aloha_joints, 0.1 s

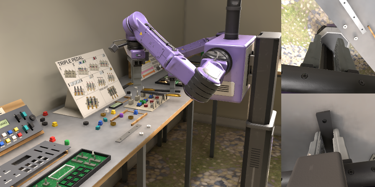R joints 99 72 66 117 59 90 4, 432 -307 13, -1 0 -100, -26 97 0, 21. L joints 102 103 111 123 2 -165 -43, 309 441 265, 0 0 -100, 61 -79 0, 27. Torso joints 689. Base. Camera -233 1546 597, 41 -86 -30, -90 -43 0
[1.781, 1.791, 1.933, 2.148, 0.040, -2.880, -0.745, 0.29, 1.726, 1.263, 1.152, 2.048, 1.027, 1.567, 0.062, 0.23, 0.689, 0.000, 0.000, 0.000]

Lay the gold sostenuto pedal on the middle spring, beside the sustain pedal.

[1.782, 1.793, 1.932, 2.148, 0.039, -2.880, -0.746, 0.29, 1.747, 1.270, 1.158, 2.057, 1.030, 1.595, 0.049, 0.00, 0.689, 0.000, 0.000, 0.000]
